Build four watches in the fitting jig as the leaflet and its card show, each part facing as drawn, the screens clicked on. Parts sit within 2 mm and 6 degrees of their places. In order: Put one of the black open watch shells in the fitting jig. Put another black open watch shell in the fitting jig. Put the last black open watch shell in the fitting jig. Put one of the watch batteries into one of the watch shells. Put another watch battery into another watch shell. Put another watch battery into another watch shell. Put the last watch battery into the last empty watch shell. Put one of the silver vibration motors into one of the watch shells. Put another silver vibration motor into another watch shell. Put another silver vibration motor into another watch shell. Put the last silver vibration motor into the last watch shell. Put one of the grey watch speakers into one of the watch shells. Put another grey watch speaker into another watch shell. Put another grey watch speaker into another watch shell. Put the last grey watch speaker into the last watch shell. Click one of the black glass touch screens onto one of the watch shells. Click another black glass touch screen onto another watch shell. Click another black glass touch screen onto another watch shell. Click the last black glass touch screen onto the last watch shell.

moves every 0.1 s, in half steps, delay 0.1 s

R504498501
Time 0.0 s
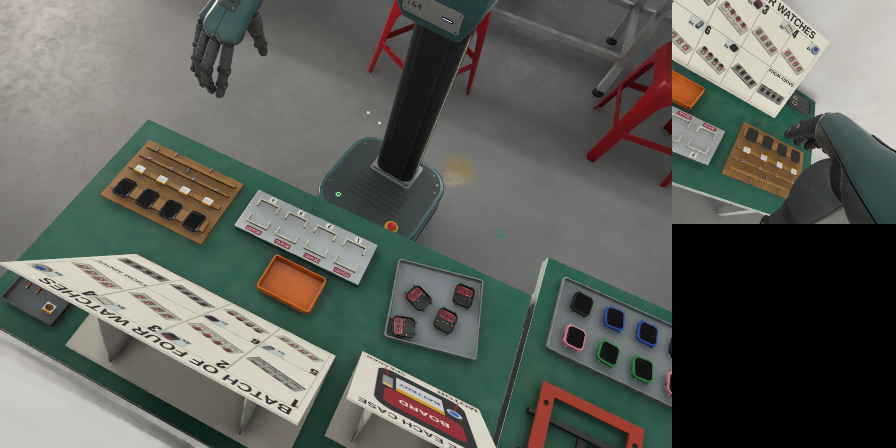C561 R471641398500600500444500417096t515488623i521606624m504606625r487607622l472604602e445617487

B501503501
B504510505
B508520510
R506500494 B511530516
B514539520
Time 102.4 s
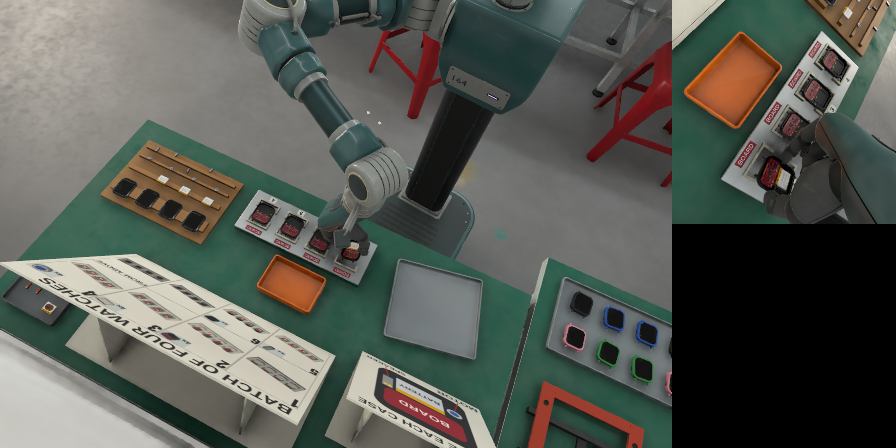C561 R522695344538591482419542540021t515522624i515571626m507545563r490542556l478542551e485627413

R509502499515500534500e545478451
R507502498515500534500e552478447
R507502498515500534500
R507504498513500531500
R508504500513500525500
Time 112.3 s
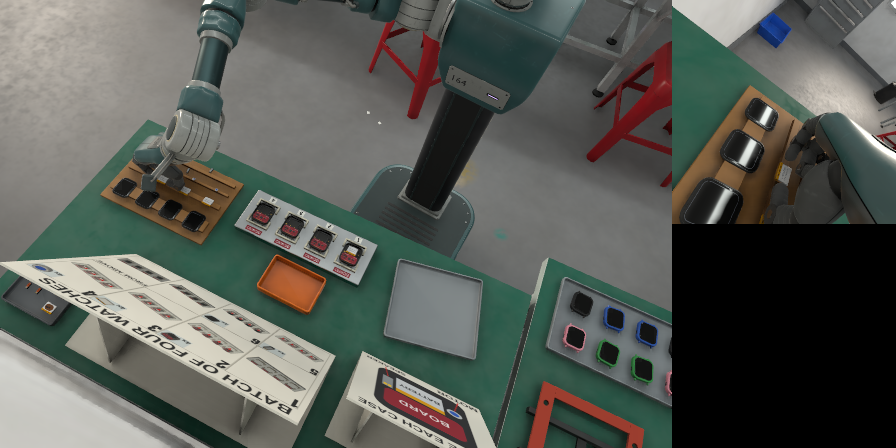C561 R428705383500600500412500547014t517527606i517567608m506543575r490540566l479539560e471633449

Ri500495500
Ri500496500
Rt500501500
Rt499502500
Rt500500499i501498499m500500499
Rt500502498i501496498m500500498r500500498l500500499
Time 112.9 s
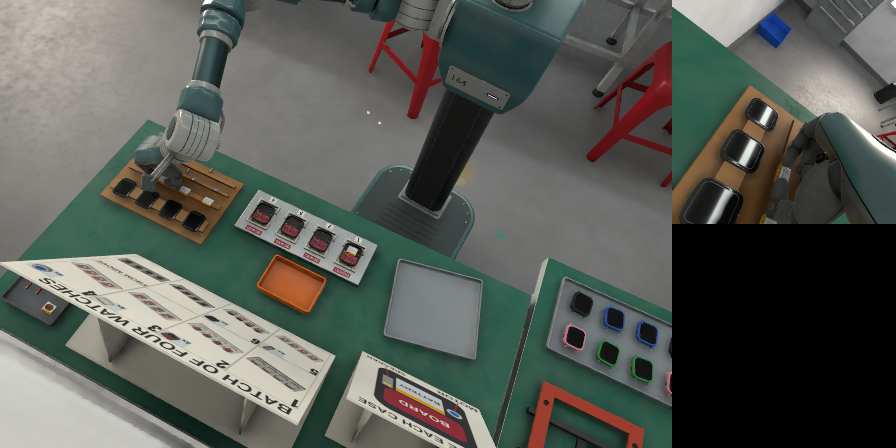C561 R428705383500600500412500547005t517532606i518561608m506543575r490540566l479539560e471633449

Rt500499500i500499500m500501500r500500501l501500500
Rt500502500i500498500m500500499r500500499l500500499
Rt500501501i499502501m500500501r500500501l500500501
hold
hold
hold
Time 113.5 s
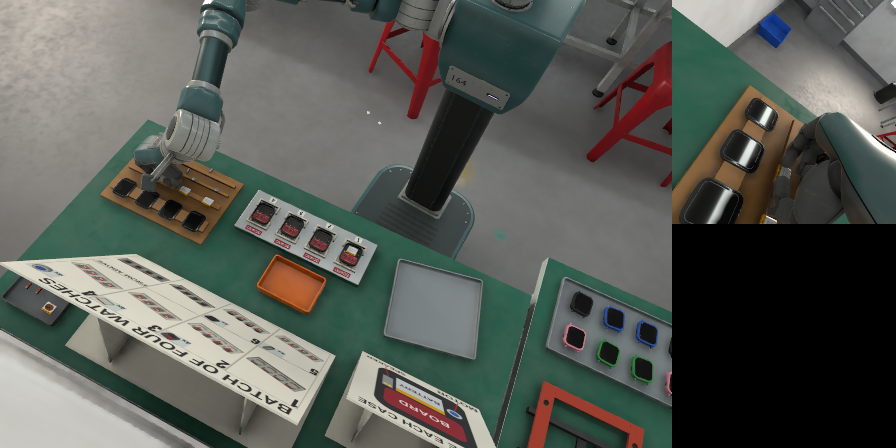C561 R428705383500600500412500547003t518533606i518560607m506543574r490540566l479539560e471633449

R502500501
hold
hold
hold
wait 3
R513484498
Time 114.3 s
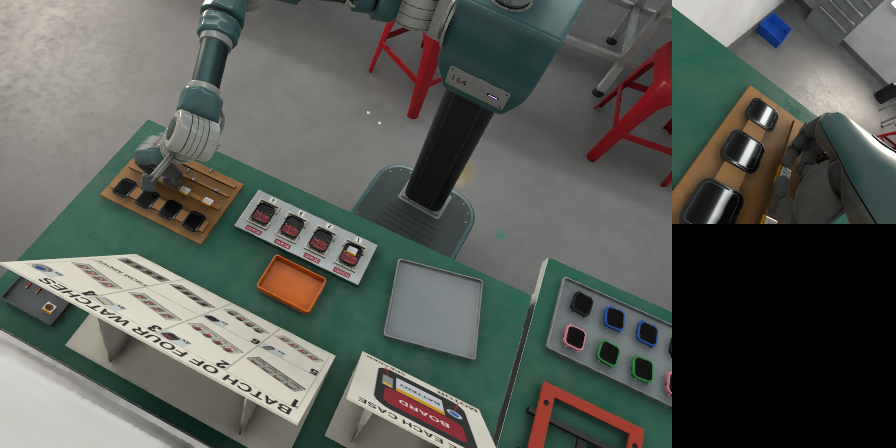C561 R428705383500600500412500547003t518534606i518560608m506543574r490540566l479539560e471633449

R525472493t500500501
R547470483
R569476473
R585484468500502500500
R592494466t500500499
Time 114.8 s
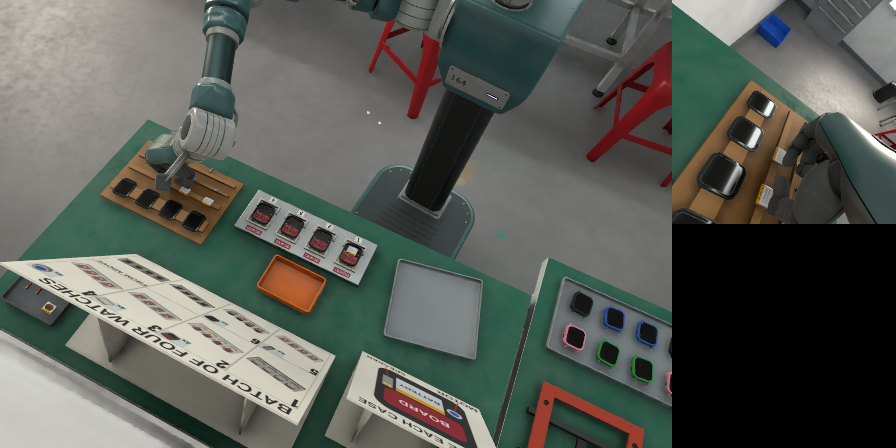C561 R437699380500600500412500547003t518534607i518560608m506543574r490540566l479539560e471630448

R595498465
R597498465
R597498465e514490448
R595500465
R590500465
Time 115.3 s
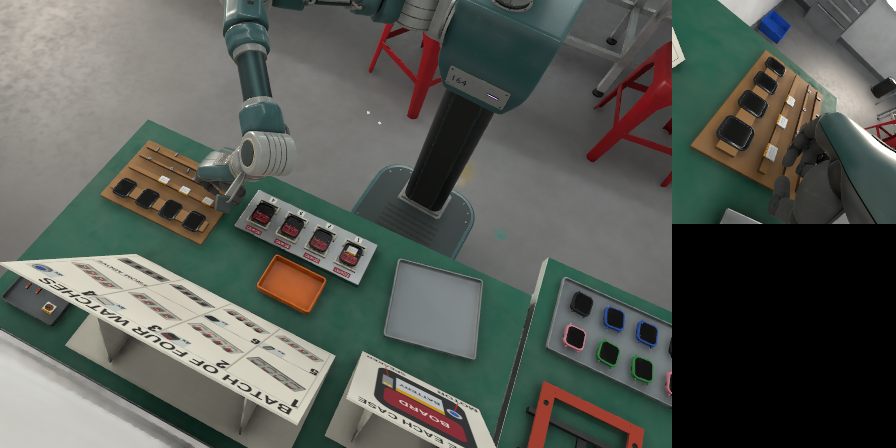C561 R462699371500600500412500548003t518534606i518560608m506543574r490540566l479539560e474628437

R585500470500502500500
R580500472
R575498473
R571498474501500498500e531478449
R564500476e532476451
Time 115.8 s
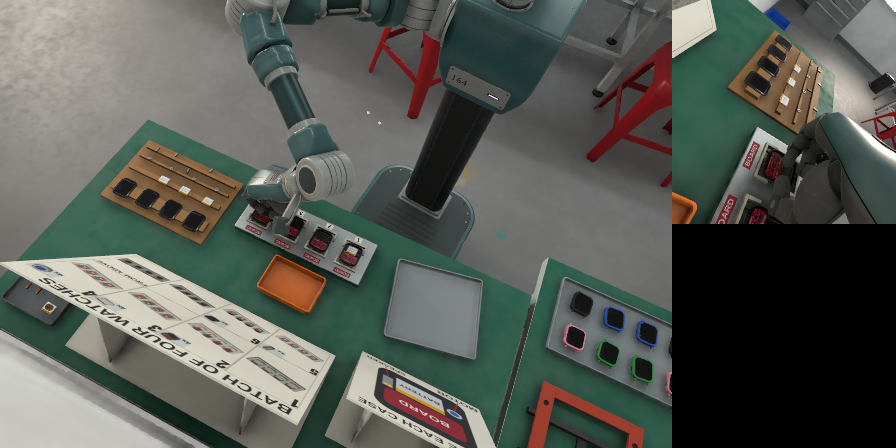C561 R484699362499600500413499549003t518534606i518560608m506543574r490540566l479539560e479628423

R559498479e528488456
R554500481
R548502481500502500500
R545504485e525494468
R540504487e525484472
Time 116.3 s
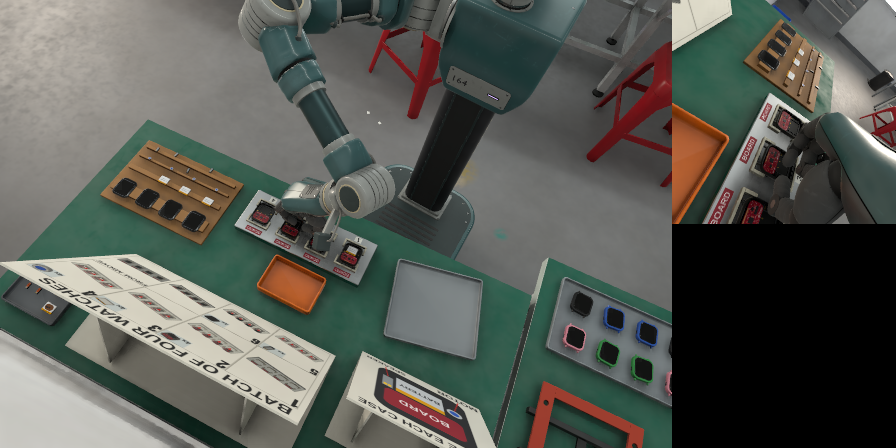C561 R499699356500600500413500549003t518534606i518560608m506543574r490540566l479539560e487625412

R533504489e522488476
R526504491
R523506493
R518504495
R513502498
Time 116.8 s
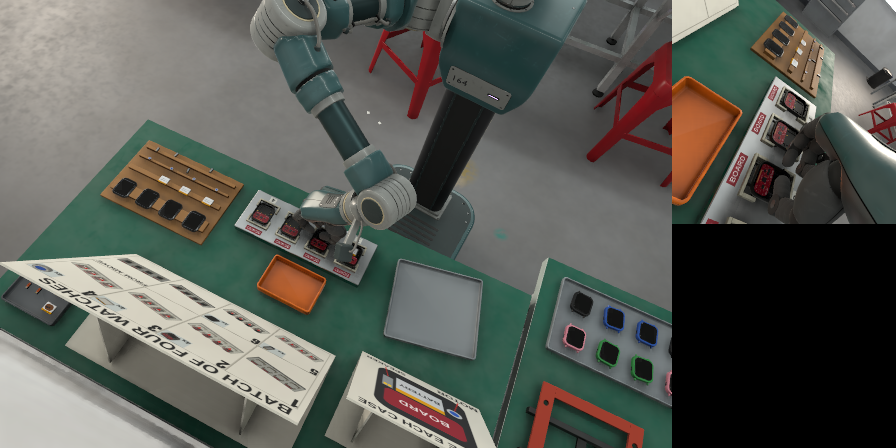C561 R507701353499600500413500550003t518534606i518560608m506543574r490540566l479539560e492623406

R507500498500502500500
hold
hold
hold
hold
R502494501
